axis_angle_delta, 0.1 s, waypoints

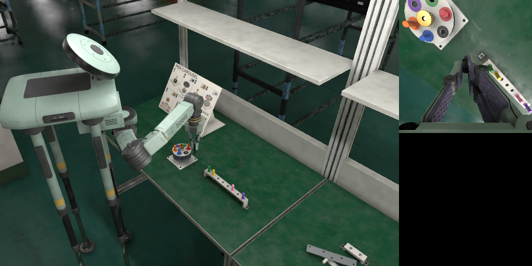R 541 -147 963, 1 -1 -100, 94 -34 1, 8. Base. Camera 199 -1408 2013, 22 77 -60, 96 -28 0

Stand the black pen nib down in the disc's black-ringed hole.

position: -2.2 4.2 -0.8; rotation: 0.11 0.06 0.99 5.5; gripper: 0.6
base: 0.0 0.0 0.0
